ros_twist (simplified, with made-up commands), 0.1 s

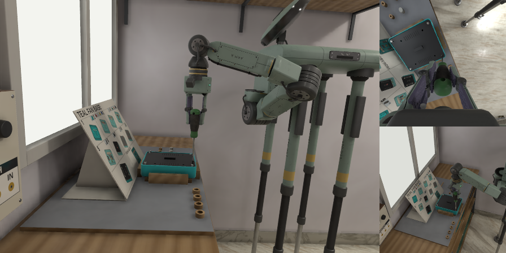R 531 271 1005, -1 0 -100, -91 41 1, 31. Base. Camera 600 1152 1144, -5 -98 -19, -100 4 6

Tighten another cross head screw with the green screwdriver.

twist: {linear: {x: 0.002, y: 0.000, z: -0.009}, angular: {x: 0.07, y: 0.02, z: 0.74}}
gripper: {position: 0.023}
cmd_vel: {linear: {x: 0.000, y: 0.000}, angular: {z: 0.00}}
